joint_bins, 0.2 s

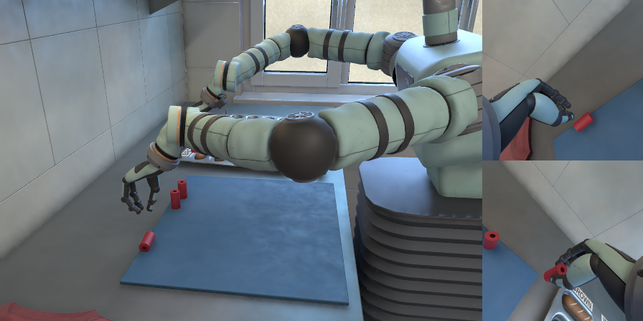R joints 99 48 -88 86 80 -70 91, 651 -113 879, 0 0 -100, 100 0 0, 17, tips 13 24 105, 18 52 106, 3 53 105. L joints 82 58 -71 85 75 -72 82, 663 234 855, 0 -1 -100, -99 -13 1, 8, tips 13 -28 105, 18 -48 106, 3 -50 106. Torso joints 177. Base. Camera 339 943 1270, 15 -91 -39, -99 -16 -1

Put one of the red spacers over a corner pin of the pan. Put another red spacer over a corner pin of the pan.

128 128 128 128 128 128 128 6 128 128 128 128 128 128 128 128 128 121 125 126 124 117 134 132 110 128 131 128 128 124 128 128 124 128 128 128 128 128
